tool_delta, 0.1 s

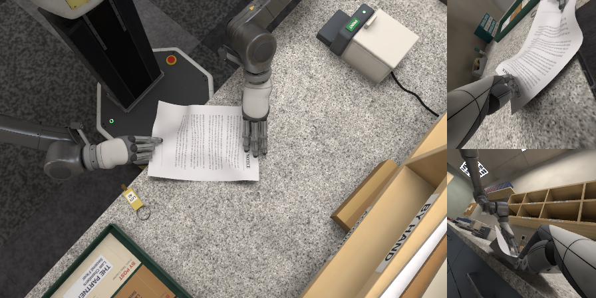R -179 920 234, 76 60 25, 64 -77 -9, 0, tips 17 43 136, 19 55 135, 7 48 68, -11 47 60. L 88 945 321, 26 96 10, 13 -14 98, 40, tips 30 -105 101, 29 -155 105, 5 -166 110, -19 -157 105. Camera 953, -1 97 23, 100 1 0

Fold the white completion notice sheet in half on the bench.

R500500500500500500501t502518494i501486494m500500500 L494506505500500500501t500500499i500500500m500501501r500500500
